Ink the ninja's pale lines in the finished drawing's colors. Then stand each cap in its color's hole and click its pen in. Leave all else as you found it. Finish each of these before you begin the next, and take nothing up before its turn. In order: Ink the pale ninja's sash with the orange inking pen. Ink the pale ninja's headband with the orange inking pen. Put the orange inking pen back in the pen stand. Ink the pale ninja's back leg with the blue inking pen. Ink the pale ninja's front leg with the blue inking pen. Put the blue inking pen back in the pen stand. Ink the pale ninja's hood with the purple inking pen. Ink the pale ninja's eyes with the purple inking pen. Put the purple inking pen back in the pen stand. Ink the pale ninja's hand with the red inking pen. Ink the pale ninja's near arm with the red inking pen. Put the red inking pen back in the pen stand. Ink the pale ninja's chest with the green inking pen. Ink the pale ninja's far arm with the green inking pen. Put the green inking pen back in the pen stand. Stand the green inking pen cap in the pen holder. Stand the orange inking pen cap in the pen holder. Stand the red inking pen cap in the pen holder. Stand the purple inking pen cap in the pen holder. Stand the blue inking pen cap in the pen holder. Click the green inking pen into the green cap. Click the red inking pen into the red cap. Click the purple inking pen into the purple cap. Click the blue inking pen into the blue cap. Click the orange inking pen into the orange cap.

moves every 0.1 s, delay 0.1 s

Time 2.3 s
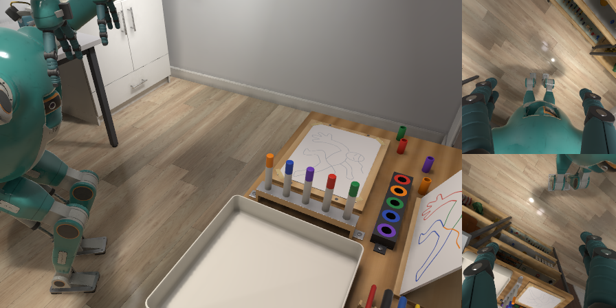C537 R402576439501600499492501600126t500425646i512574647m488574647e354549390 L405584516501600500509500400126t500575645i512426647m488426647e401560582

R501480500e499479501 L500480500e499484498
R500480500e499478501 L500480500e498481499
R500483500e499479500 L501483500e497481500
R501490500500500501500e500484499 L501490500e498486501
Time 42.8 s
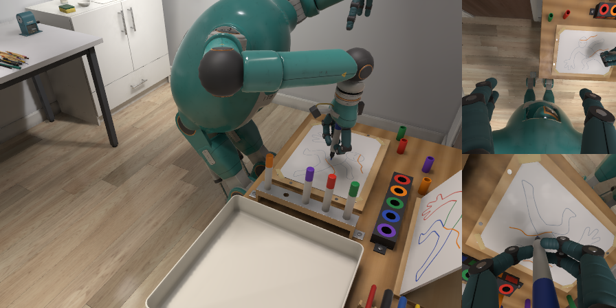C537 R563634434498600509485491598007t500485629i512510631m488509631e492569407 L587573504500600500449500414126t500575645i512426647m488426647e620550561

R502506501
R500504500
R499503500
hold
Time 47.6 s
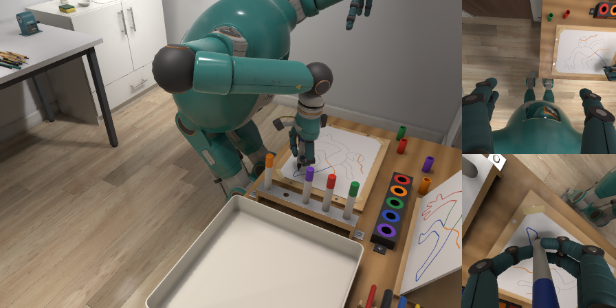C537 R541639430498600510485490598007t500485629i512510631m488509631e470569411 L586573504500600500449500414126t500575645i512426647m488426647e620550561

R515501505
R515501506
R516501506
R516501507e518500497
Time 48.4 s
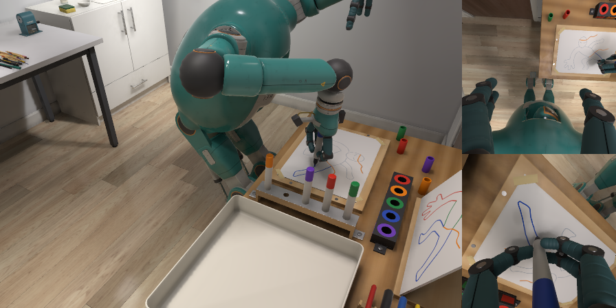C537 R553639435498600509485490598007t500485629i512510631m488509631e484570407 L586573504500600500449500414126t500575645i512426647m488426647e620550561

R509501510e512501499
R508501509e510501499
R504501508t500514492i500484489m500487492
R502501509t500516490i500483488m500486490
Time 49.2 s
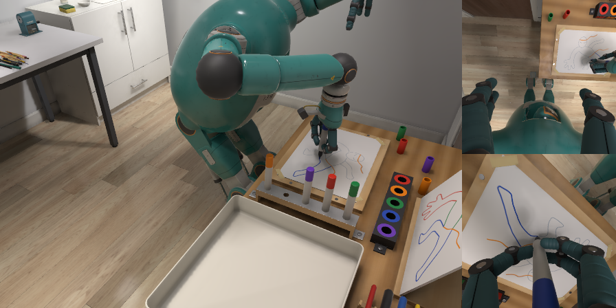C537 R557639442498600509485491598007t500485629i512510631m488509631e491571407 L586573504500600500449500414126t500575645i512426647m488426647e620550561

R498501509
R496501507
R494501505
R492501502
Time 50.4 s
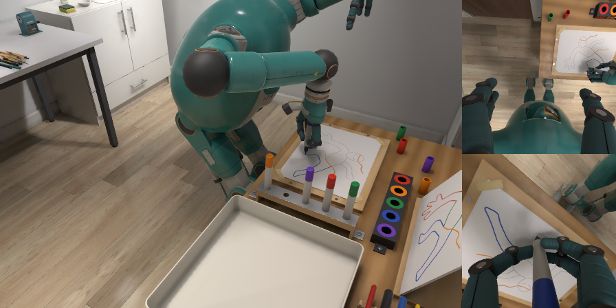C537 R548639448499600509485491598007t500485629i512510631m488509631e484570407 L586573504500600500449500414126t500575645i512426647m488426647e620550561

R501501508
R503501510
R506501511
R507501512
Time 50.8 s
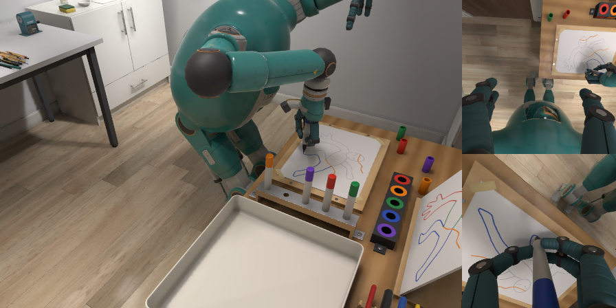C537 R548639451498600509485491598007t500485629i512510631m488509631e486570407 L586573504500600500449500414126t500575645i512426647m488426647e620550561

R506501510
R505501507
hold
hold
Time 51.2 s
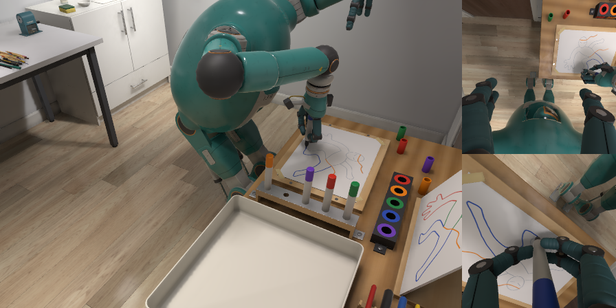C537 R551639455498600509485491598007t500485629i512510631m488509631e491571407 L586573504500600500449500414126t500575645i512426647m488426647e620550561

hold
R502501499
R503501498
R503501496
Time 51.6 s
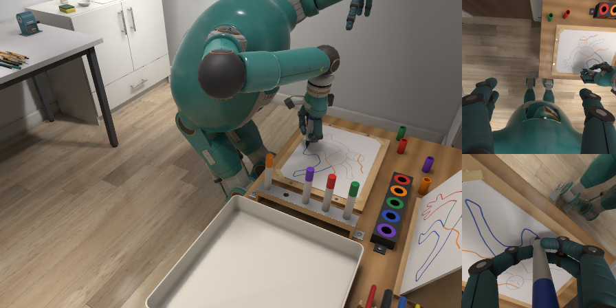C537 R551639455498600509485491598007t500485629i512510631m488509631e492571407 L586573504500600500449500414126t500575645i512426647m488426647e620550561

R502501493
R502501492
R503501493
R506501495
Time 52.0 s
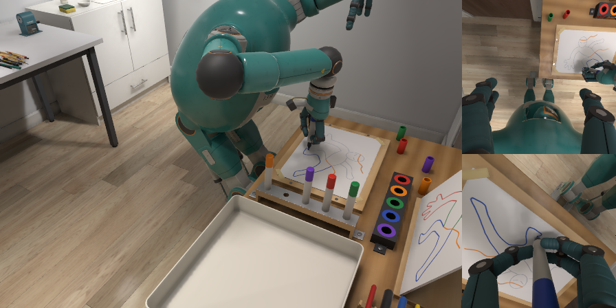C537 R552639453498600509485490598007t500485629i512510631m488509631e491571407 L586573504500600500449500414126t500575645i512426647m488426647e620550561

R508501498
R511501501e512498501
R513501503
R514501503
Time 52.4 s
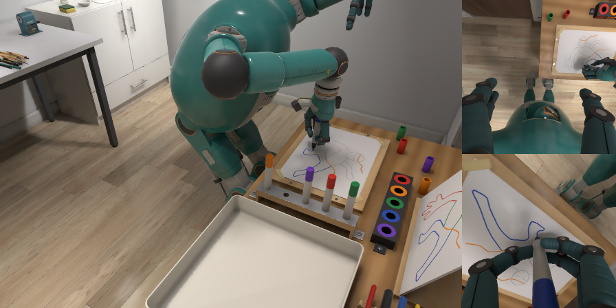C537 R556639452498600509485490598007t500485629i512510631m488509631e494571407 L586574504500600500449500414126t500575645i512426647m488426647e620550561

R513501503
R512501501
R510501499
R508501496
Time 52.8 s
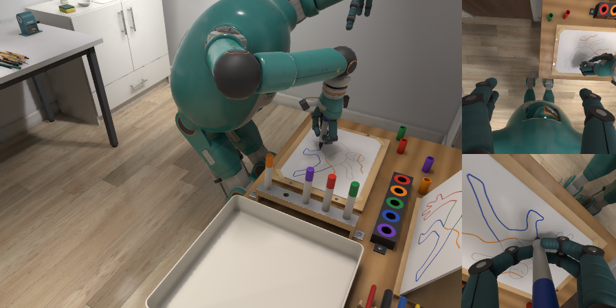C537 R561639453498600509485491598007t500485629i512510631m488509631e499571407 L586573504500600500449500414126t500575645i512426647m488426647e620550561

R506501494
R504501492
R503501490
R501501488
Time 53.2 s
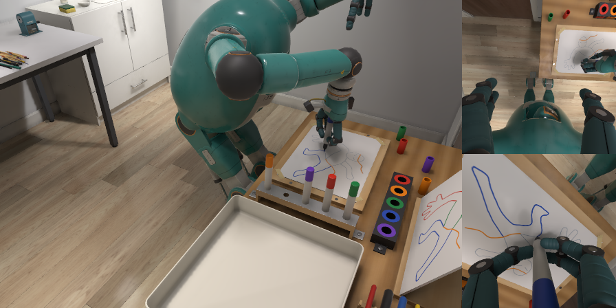C537 R563639450498600510485490598007t500485629i512510631m488509631e500571407 L586573504500600500449500414126t500575645i512426647m488426647e620550561

R499501486
R498501485
R498501486
R498501489t500515491i500482486
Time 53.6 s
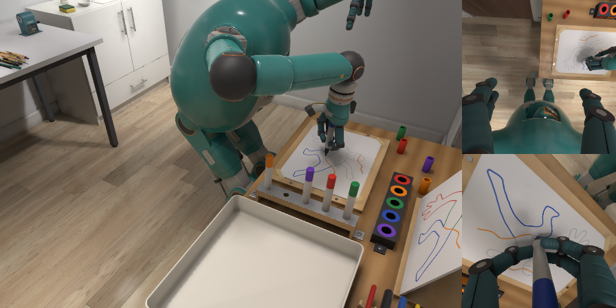C537 R563639445498600510485490598007t500485629i512510631m488509631e497572407 L586573504500600500449500414126t500575645i512426647m488426647e620550561

R499501492
hold
R499501498
hold
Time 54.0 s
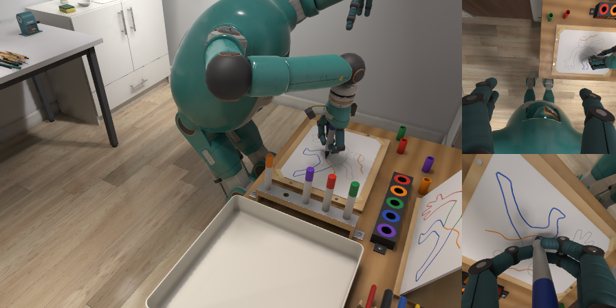C537 R562639442498600510485490598007t500485629i512510631m488509631e495572407 L586573504500600500449500414126t500575645i512426647m488426647e620550561

R500501499
hold
R500496499
R499491499
R495484496t500512494i500485489m500489493
R487480490499501500500t500511495i500486490m500490493
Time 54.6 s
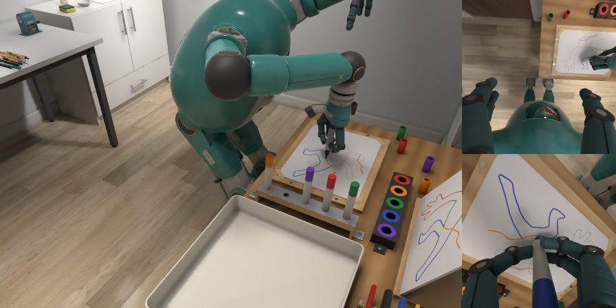C537 R562638442498600509485490598007t500485629i512510631m488509631e495571407 L586573504500600500449500414126t500575645i512426647m488426647e620550561

R475484481499502500500
R464491474499502500500
R460494470499503500500
R460494470499503500500
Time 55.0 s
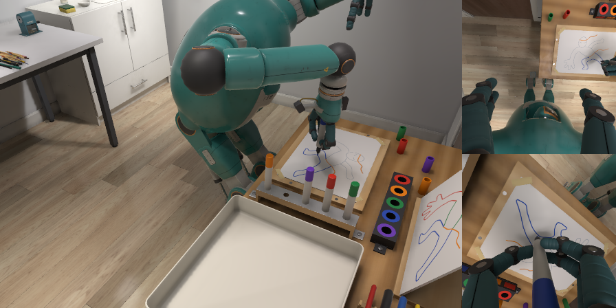C537 R551631434499600508487492599007t500485630i512510631m488509631e480569408 L586573504500600500449500414126t500575645i512426647m488426647e620550561

R460494470499503500500
R461495469498503500500
R468496465
R478497461499502501500
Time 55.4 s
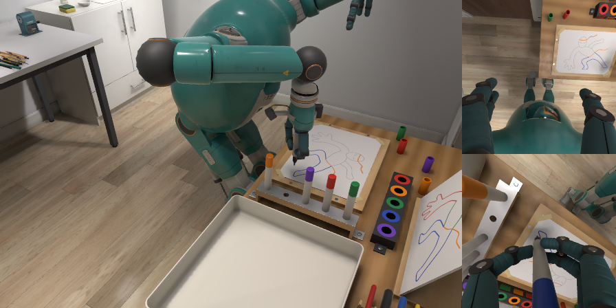C537 R534629421500600507492493599007t500485630i512510631m488509631e459567416 L586573504500600500449500414126t500575645i512426647m488426647e620550561

R490499459
R499502461
R502510473
R501518487
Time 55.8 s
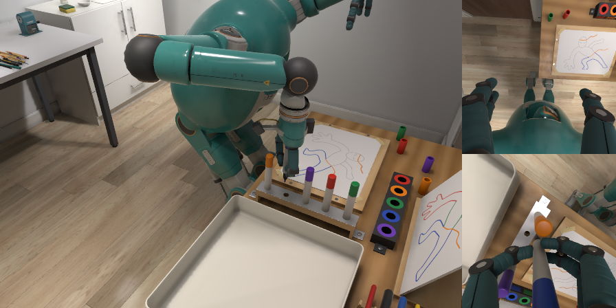C537 R528628404499600507494493600007t500485630i512510631m488509631e455566418 L586573504500600500449500414126t500575645i512426647m488426647e620550561

R500519495
R500518499
R501515501
R501513501
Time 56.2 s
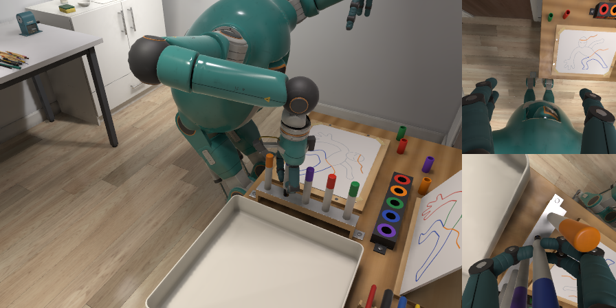C537 R528635400499600506494493600007t500485630i512510631m488509631e457567417 L586573504500600500449500414126t500575645i512426647m488426647e620550561

R500510500
R500508500
R500505500
hold
